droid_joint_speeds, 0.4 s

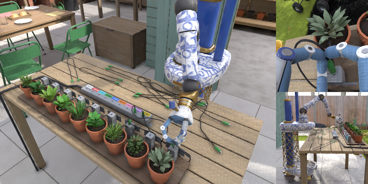R joints -14 47 17 108 27 -42 118, 669 251 137, 87 19 -46, -24 -67 -71, 2, tips 0 -2 133, 11 7 133, -10 6 131. Torso joints 560. Base. Camera 1145 457 736, -64 -49 -58, -60 80 -1

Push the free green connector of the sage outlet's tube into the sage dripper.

[0.00, 0.06, 0.00, -0.02, -0.02, -0.03, 0.01, 1.00, 0.000, 0.000, 0.000, 0.000, 0.000, 0.000, 0.000, 0.000, 0.000, 0.000, 0.000, 0.000, 0.000]
